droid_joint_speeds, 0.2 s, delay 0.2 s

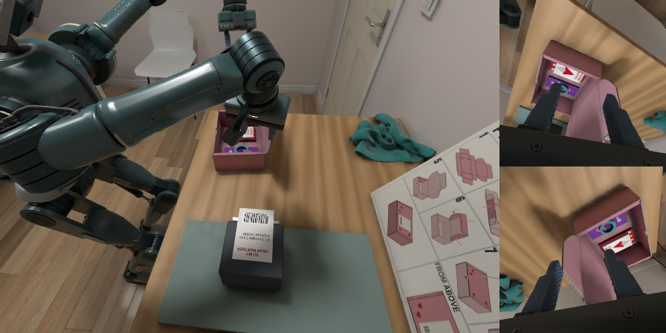R joints 113 28 -103 52 -51 89 -47, 597 -169 205, 3 42 -91, -96 28 9, 51. L joints 124 37 -115 68 -44 83 -51, 552 196 216, 5 -40 -92, 98 20 -3, 51. Torso joints 309. Base. Camera 578 -577 539, 0 67 -74, 100 -2 -2

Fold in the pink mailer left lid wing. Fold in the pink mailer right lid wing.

[-0.09, -0.08, 0.00, -0.04, -0.02, -0.09, -0.01, 0.53, -0.28, -0.44, 0.06, -0.70, 0.03, 0.10, -0.16, 0.53, 0.000, 0.000, 0.000, 0.00]
